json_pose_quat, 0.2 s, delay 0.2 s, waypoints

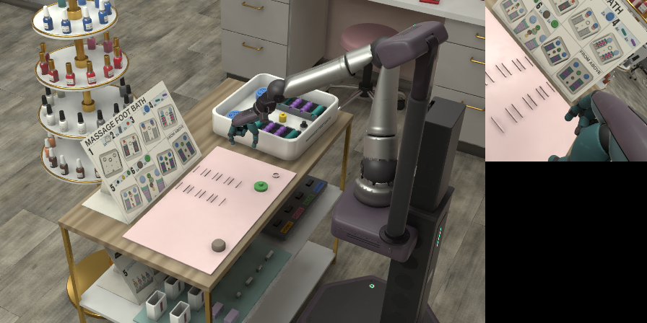R 522 45 117, 0 -1 -100, 95 30 -1, 37, tips 15 11 125, 15 82 126, 6 43 74, -10 40 66, -21 39 60. Base. Camera -449 1700 1474, 41 -69 -60, -86 -51 0
{"arm": {"position": [0.522, 0.045, 0.117], "rotation": [0.003, 0.592, 0.806, -0.006], "gripper": 0.037, "thumb": [0.015, 0.011, 0.125], "index": [0.015, 0.082, 0.126], "middle": [0.006, 0.043, 0.074], "ring": [-0.010, 0.040, 0.066], "little": [-0.021, 0.039, 0.060]}, "base": [0.000, 0.000, 0.000]}

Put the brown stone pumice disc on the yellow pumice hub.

{"arm": {"position": [0.477, 0.159, 0.115], "rotation": [0.000, 0.591, 0.806, 0.000], "gripper": 0.038, "little": [-0.021, 0.039, 0.059]}}
